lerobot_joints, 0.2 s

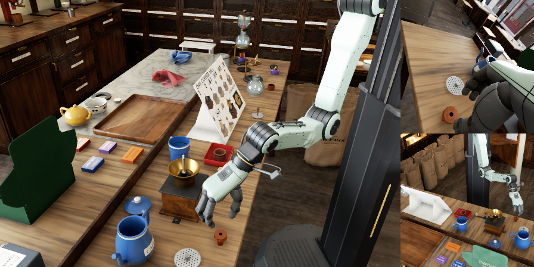R joints -36 9 101 -13 -75 20, 548 303 111, 1 0 -100, 96 26 1, 50, tips 20 22 149, 31 90 150, 8 91 149, -13 48 80. Torso joints 761. Base. Camera 697 994 817, -11 -85 -52, -99 13 0
{"j1.pos": -35.5, "j2.pos": 8.9, "j3.pos": 100.9, "j4.pos": -12.7, "j5.pos": -74.6, "j6.pos": 19.7, "grip.pos": 43, "thumb_x.pos": 19.8, "thumb_y.pos": 21.5, "thumb_z.pos": 148.9, "index_x.pos": 30.9, "index_y.pos": 90.5, "index_z.pos": 150.1, "middle_x.pos": 8.2, "middle_y.pos": 90.5, "middle_z.pos": 149.5, "ring_x.pos": -13.4, "ring_y.pos": 48.3, "ring_z.pos": 80.2, "t1.pos": 761.5, "forward.pos": 0.0, "left.pos": 0.0, "turn_left.pos": 0.0}

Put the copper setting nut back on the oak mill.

{"j1.pos": -35.5, "j2.pos": 9.2, "j3.pos": 102.1, "j4.pos": -12.6, "j5.pos": -76.1, "j6.pos": 19.4, "grip.pos": 43, "thumb_x.pos": 19.9, "thumb_y.pos": 21.4, "thumb_z.pos": 148.8, "index_x.pos": 31.4, "index_y.pos": 90.4, "index_z.pos": 150.1, "middle_x.pos": 7.7, "middle_y.pos": 90.3, "middle_z.pos": 149.5, "ring_x.pos": -13.4, "ring_y.pos": 48.3, "ring_z.pos": 80.3, "t1.pos": 737.2, "forward.pos": 0.0, "left.pos": 0.0, "turn_left.pos": 0.0}
